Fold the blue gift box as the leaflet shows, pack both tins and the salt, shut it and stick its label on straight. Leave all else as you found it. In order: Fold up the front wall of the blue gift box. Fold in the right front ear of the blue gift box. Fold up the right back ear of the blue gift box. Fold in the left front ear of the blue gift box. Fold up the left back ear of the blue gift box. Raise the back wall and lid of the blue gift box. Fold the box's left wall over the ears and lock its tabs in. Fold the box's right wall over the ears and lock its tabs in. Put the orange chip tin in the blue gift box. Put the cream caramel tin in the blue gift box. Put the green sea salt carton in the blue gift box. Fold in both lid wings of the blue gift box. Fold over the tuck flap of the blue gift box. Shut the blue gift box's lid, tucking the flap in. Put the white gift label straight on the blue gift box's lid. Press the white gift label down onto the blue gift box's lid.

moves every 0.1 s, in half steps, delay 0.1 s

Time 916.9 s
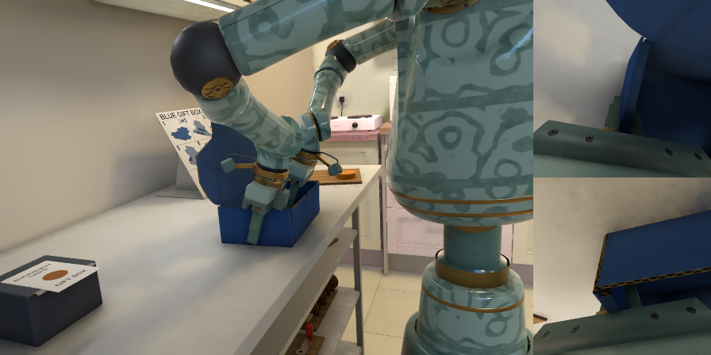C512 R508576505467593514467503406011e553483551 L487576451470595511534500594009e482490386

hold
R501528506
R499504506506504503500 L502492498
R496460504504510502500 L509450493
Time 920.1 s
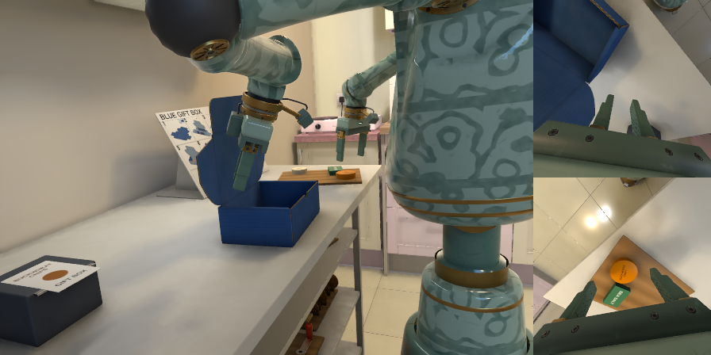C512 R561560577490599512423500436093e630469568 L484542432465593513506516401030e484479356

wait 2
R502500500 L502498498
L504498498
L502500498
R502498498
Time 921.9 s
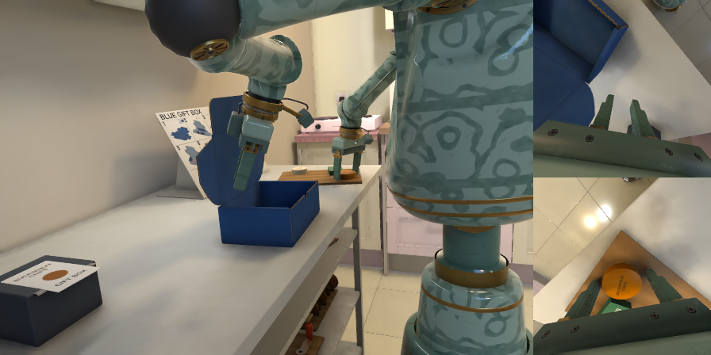C512 R558575580490599512423500436082e617472572 L484542432465593513506516401030e484479356

hold
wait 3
R502498500500500500494
hold
hold
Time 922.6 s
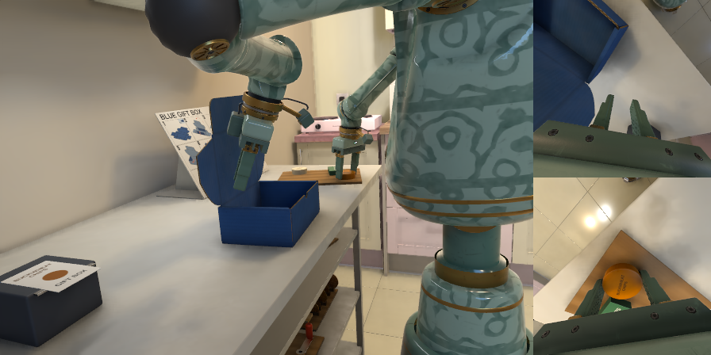C512 R558575580490599512423500436062e617471572 L484542432465593513506516401030e484479356

hold
R497458492500494500500
R490422479500490500500
R477430454500488500500
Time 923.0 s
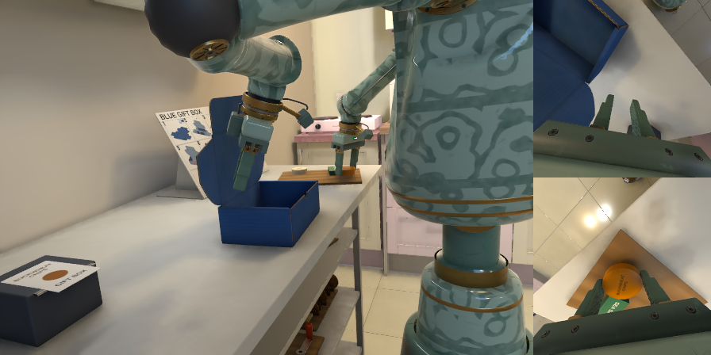C512 R557567578489599512426500433062e622470571 L484542432465593513506516401030e484479356

R463454434500488500500
R449472421500488500500
R444480414500488500500
R446482409500488500500
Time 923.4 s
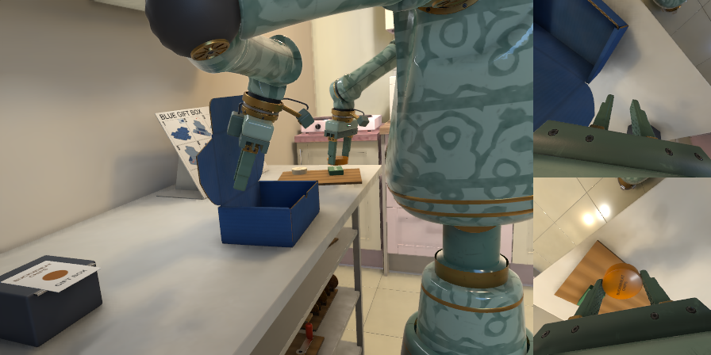C512 R547559562488599511432500426062e615469572 L484542432465593513506516401030e484479356

R448482409498488500500
R446482409498486500500
R446482411500486500500
R446482409500488500500
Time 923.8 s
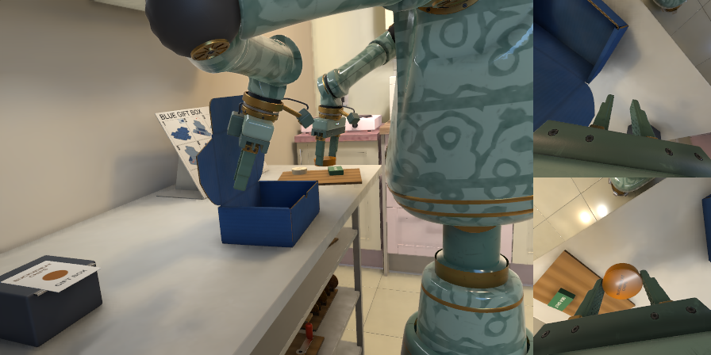C512 R536556545488599510439500421062e602470573 L484542432465593513506516401030e484479356

R446482409498488500500
R450484409498488500500
R451488407498488500500
R455492404500488500500
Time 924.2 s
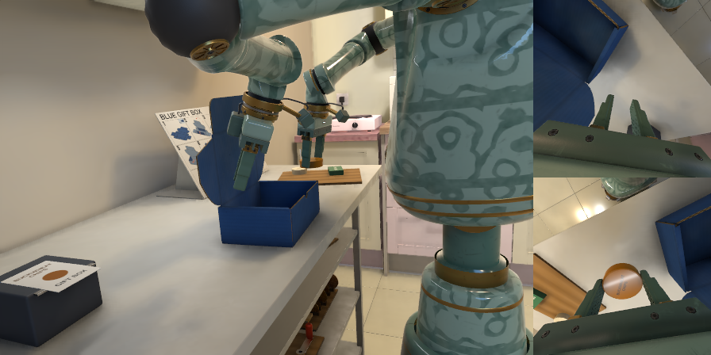C512 R525553525487599509446500416062e582470569 L484542432465593513506516401030e484479356

R461496404500488500500
R463496401498488502500e412500447
R465498399498488502500
R465498401500488500500
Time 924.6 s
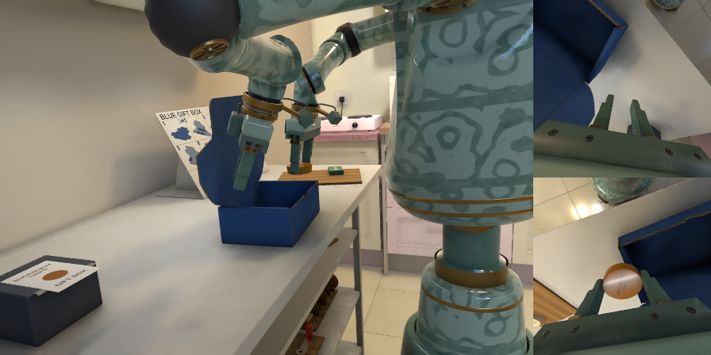C512 R516552504486599507454500411062e561471560 L484542432465593513506516401030e484479356

R465500401500488500500
R467504405498488500500
R470512415498488500500
R477534434500490502500
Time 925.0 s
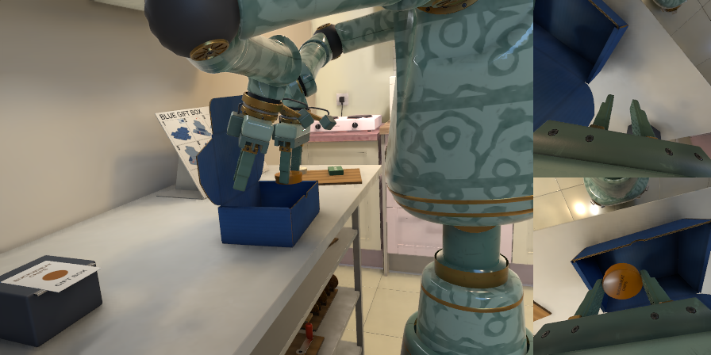C512 R508553483486599506462501407062e544473544 L484542432465593513506516401030e484479356

R485558455500494502500
R491580477
R497592492
R500576502
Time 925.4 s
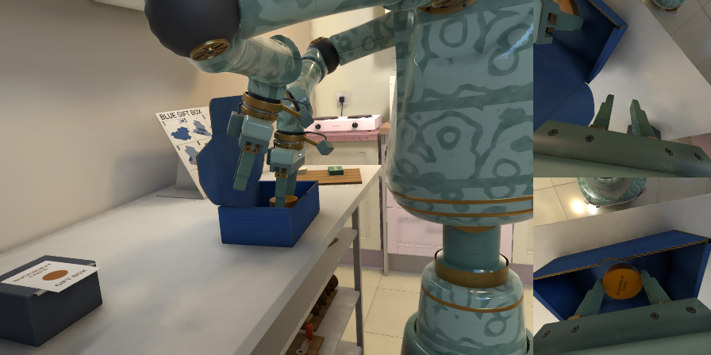C512 R505570473486599506466501406062e539486532 L484542432465593513506516401030e484479356

R502550504
R502524504
hold
hold
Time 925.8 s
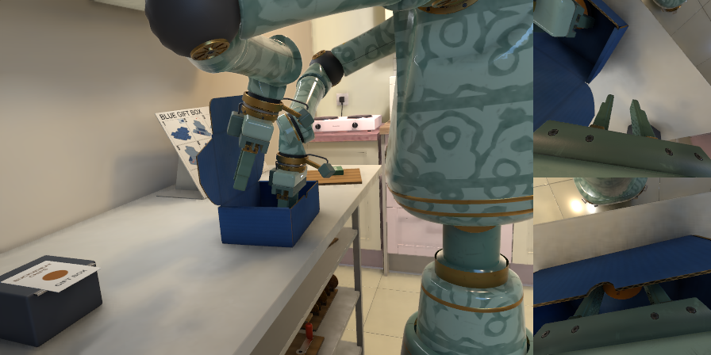C512 R505576474485599506466500406062e540490531 L484542432465593513506516401030e484479356

R500502502500500500513
hold
hold
hold
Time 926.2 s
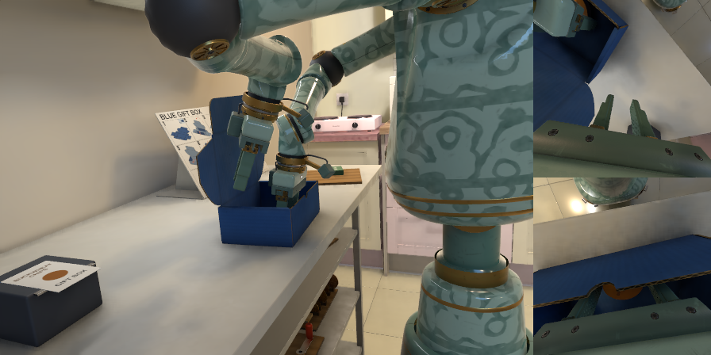C512 R505576474485599506466500406075e540491531 L484542432465593513506516401030e484479356

R502474500500502500500
R502432500500506502500
R503408506500508502500
R506410515500508500500
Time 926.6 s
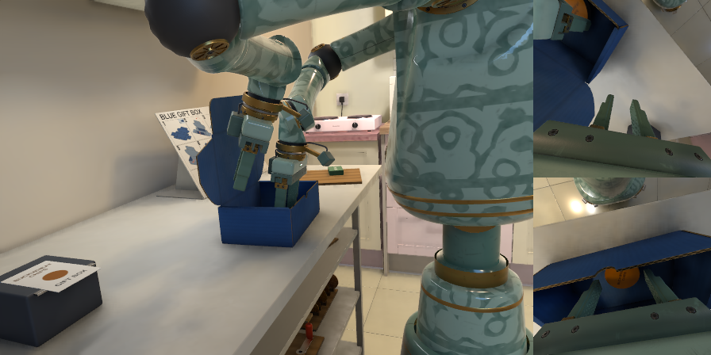C512 R505564474484599506463500407075e539483534 L484542432465593513506516401030e484479356

R508428535502510500500
R512452557502510500500
R517472577500508502505
R518488593500508502500
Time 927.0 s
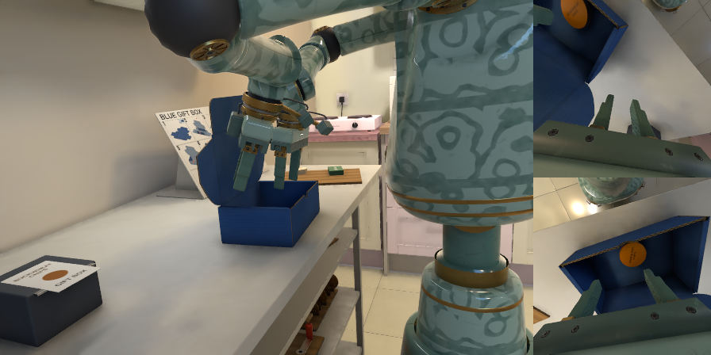C512 R508553486484598508457500410080e544473544 L484542432465593513506516401030e484479356

R521498602502510500500
R521500602502510500500
R521500602502508502504
R521500602502508502500
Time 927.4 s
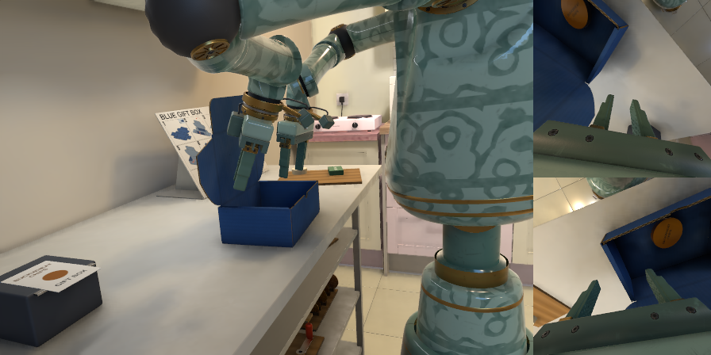C512 R512553505484598509451500413084e556472556 L484542432465593513506516401030e484479356

R519500602502510502500
R519502602502510500500
R517504603502508500500
R515506603502508502500
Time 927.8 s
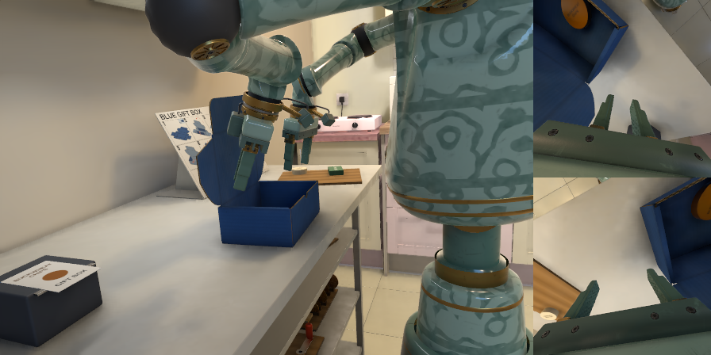C512 R516553531484598511445500417084e577471568 L484542432465593513506516401030e484479356

R515506603502510502500
R515508603502510502500
R513508601502510502500e545492511
R513508603502510502500
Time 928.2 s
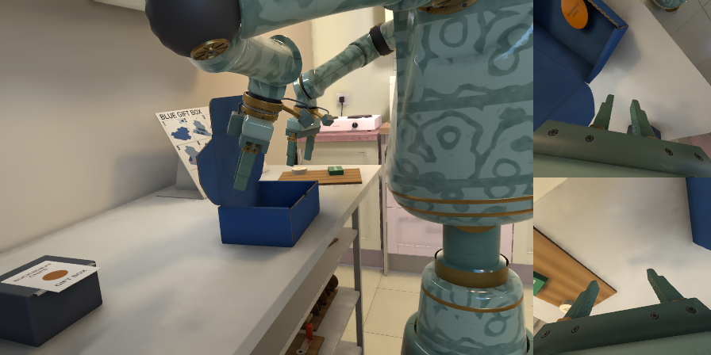C512 R520555553483598513439500421084e590471571 L484542432465593513506516401030e484479356

R513508603502508502500
R515508603502508500500
R515506603502510502500
R515508601500510502500
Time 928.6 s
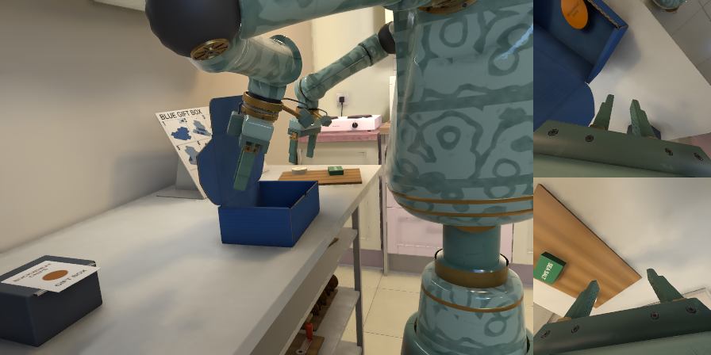C512 R523557576483597515434500425084e597471572 L484542432465593513506516401030e484479356

R515508601500508502500
R513508603502508502500
R513508603502510502500
R513508601502510502500
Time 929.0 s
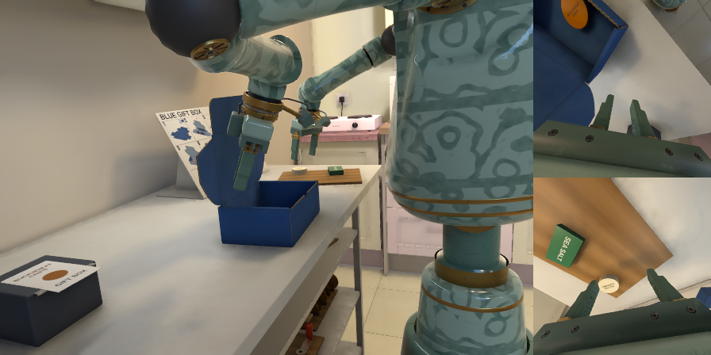C512 R525559596483597516430500429084e598472572 L484542432465593513506516401030e484479356

R511506577
R506502538502502500500
hold
hold
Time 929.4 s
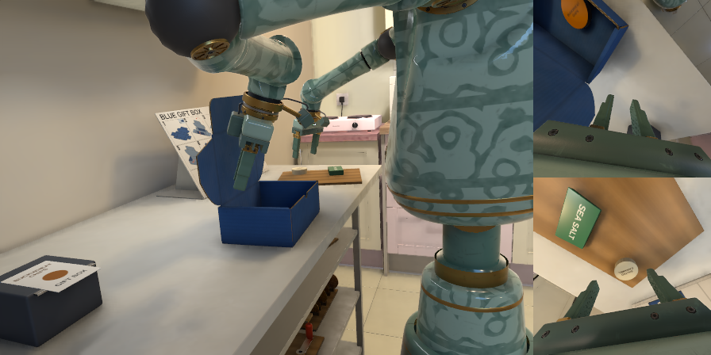C512 R527560609484597517427500432084e596475572 L484542432465593513506516401030e484479356

hold
hold
hold
R487520506500500500497
R477542511502500500493e455520489
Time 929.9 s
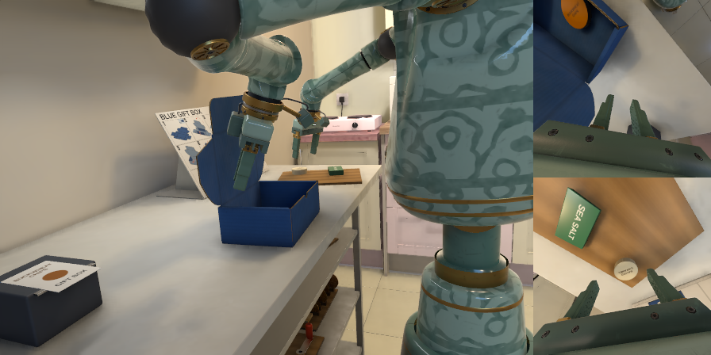C512 R527561609483597517427500432084e594476571 L484542432465593513506516401030e484479356

R477550511
R483546508500500500496
R492540505
R498534502
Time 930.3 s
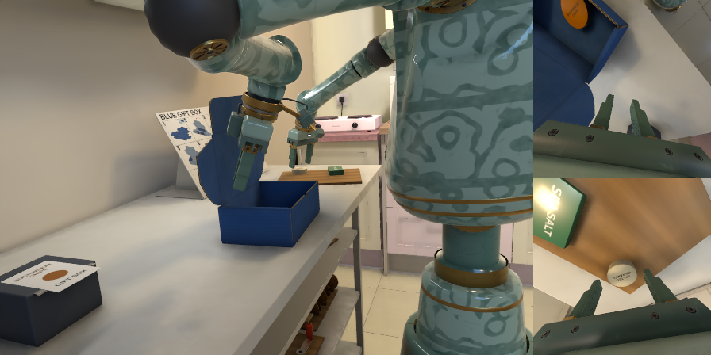C512 R522571611484597517427500432073e584482568 L484542432465593513506516401030e484479356

R502520500
hold
hold
R500498498502500500474
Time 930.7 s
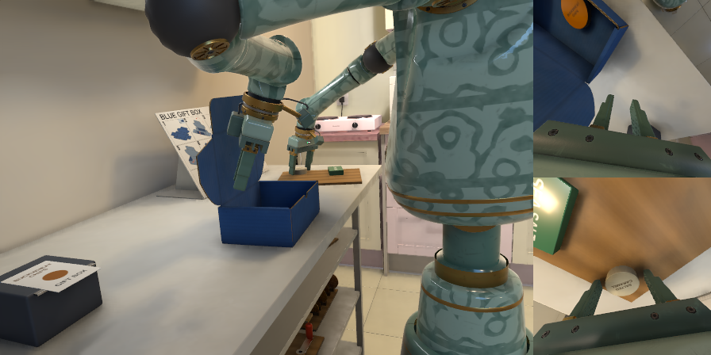C512 R522575611484597518427500432073e584484568 L484542432465593513506516401030e484479356

hold
R500500500500500500500
hold
R502500500
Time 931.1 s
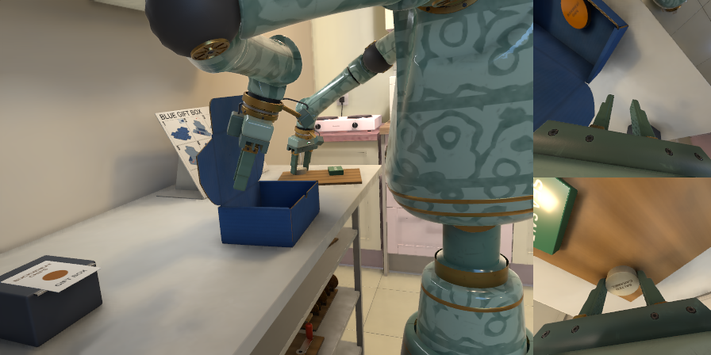C512 R522575611484597518427500432053e583484568 L484542432465593513506516401030e484479356

hold
hold
R499458490500496500500
R497422476500492500500
R496426446498492500500
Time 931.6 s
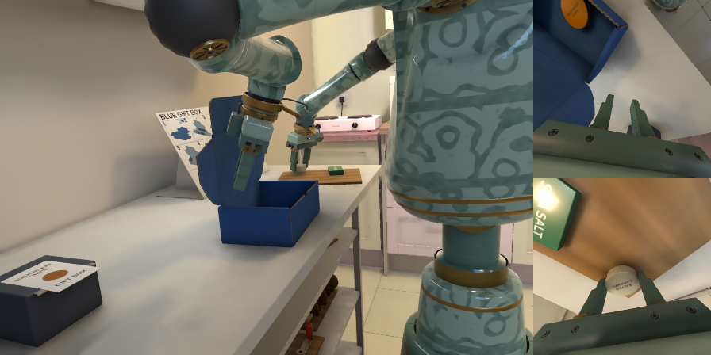C512 R522567609483597518429501430053e588478570 L484542432465593513506516401030e484479356

R493454418498492500500
R491474402498490500500e523472508
R490482394498490498500
R492484388498490498500
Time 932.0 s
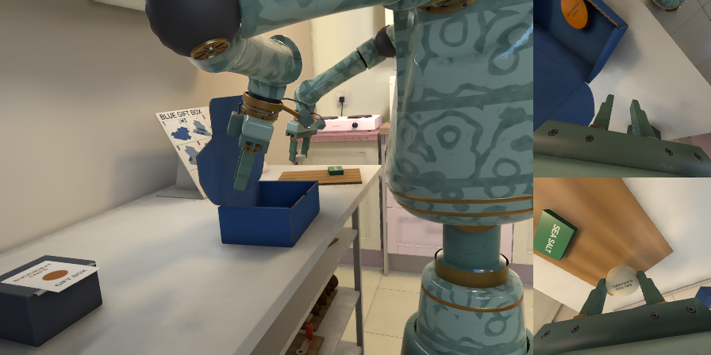C512 R520560589482597516434500425053e594472572 L484542432465593513506516401030e484479356

R492484388500490500500
R492486388500492500500
R492486390498492500500
R492486390498490500500e475494497
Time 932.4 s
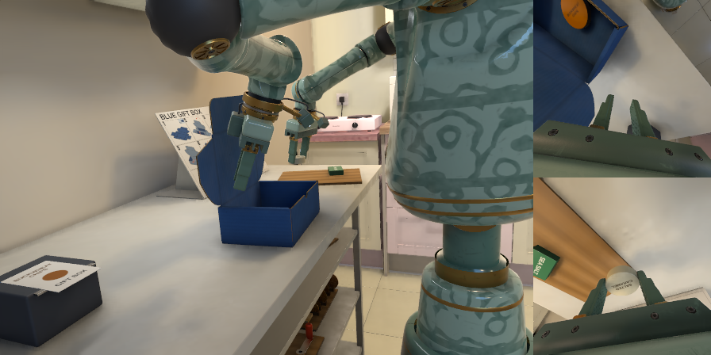C512 R518557565482597515439501421053e592471572 L484542432465593513506516401030e484479356

R492486390498490498500e463492494
R494486390498490498500e457496491
R492484392498490500500e450494487
R490486392500490500500e442500482
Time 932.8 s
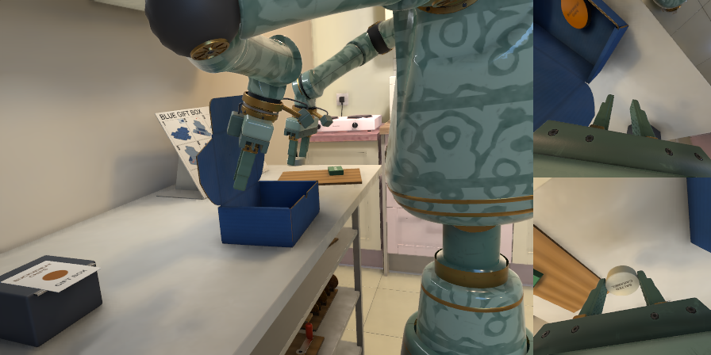C512 R517554545481597513444500417053e586470571 L484542432465593513506516401030e484479356

R486488393500492498500e431502475
R476492396498492498500e422498468
R469496397498490500500
R461496400498490500500
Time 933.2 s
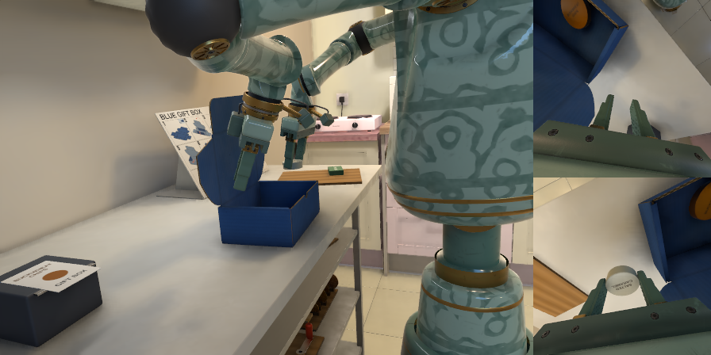C512 R512552519481597512451501413053e566470563 L484542432465593513506516401030e484479356

R455498400498490500500
R453498401498490500500
R453498401500490500500
R453498403500490500500
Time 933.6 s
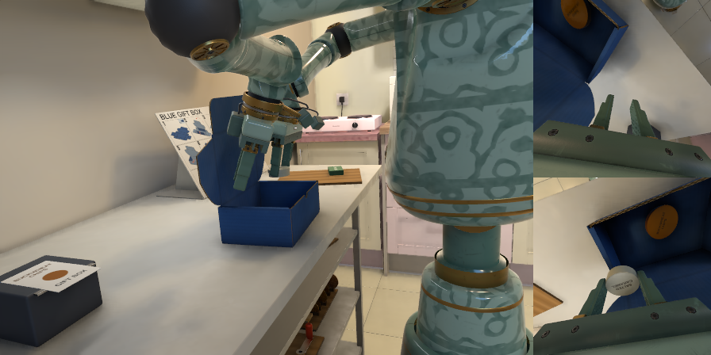C512 R501552497481598510457501410053e548472549 L484542432465593513506516401030e484479356

R455500402498490500500
R457502404498492500500
R458510412500492500500
R466532431500492500500
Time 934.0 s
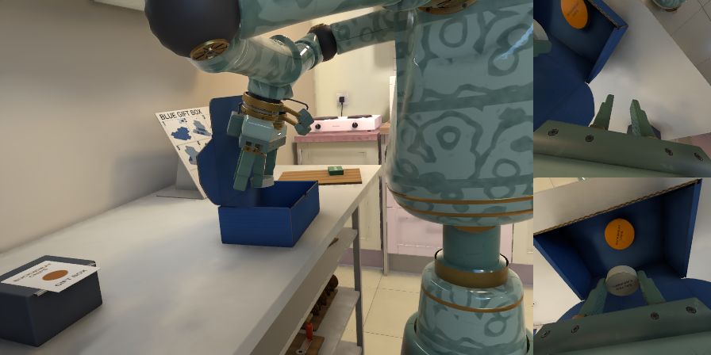C512 R491553476481598508463501407053e536474532 L484542432465593513506516401030e484479356

R477556452
R487580475
R495594490
R500578500
